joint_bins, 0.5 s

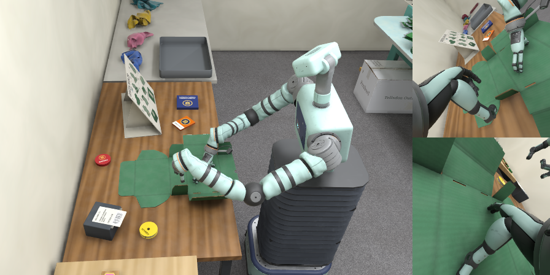R joints 46 18 -40 90 61 -79 21, 506 22 -3, 1 1 -100, 59 81 1, 81, tips 13 -31 89, 18 111 90, 3 112 90. L joints 63 31 -11 66 102 -111 -9, 620 179 154, 0 0 -100, -37 93 0, 41, tips 14 -5 100, 13 -79 103, 4 -38 81. Torso joints 226. Base. Camera 562 1271 1292, -3 -76 -65, -100 1 4

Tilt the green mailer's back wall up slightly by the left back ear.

127 128 128 128 128 130 126 255 128 129 128 128 127 128 129 127 128 128 128 128 128 128 128 128 255 129 134 127 131 125 127 128 104 132 128 128 128 128
